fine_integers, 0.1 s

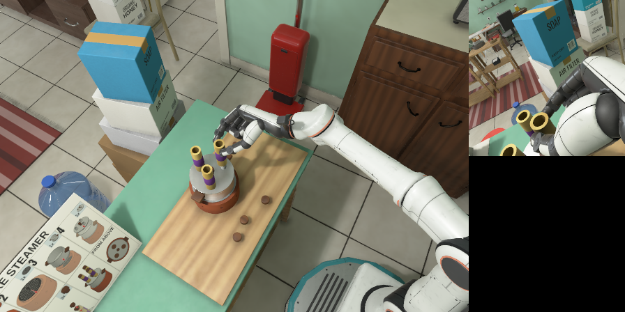R 704 -71 295, 42 73 -54, 86 -51 -1, 13, tips 22 43 176, 22 90 177, 9 64 89, -14 61 80, -31 59 72. Camera 356 289 1090, 32 -38 -87, -82 -57 -5
70445,-7052,29497,-20884,-11904,-11283,1256,2177,4319,17634,2196,9004,17741,918,6407,8873,-1418,6098,7974,-3126,5939,7234

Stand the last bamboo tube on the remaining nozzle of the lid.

70425,-7053,29451,-20830,-11966,-11196,0,2332,6212,17096,2385,7471,17249,914,6412,8867,-1437,6137,7949,-3073,5936,7232
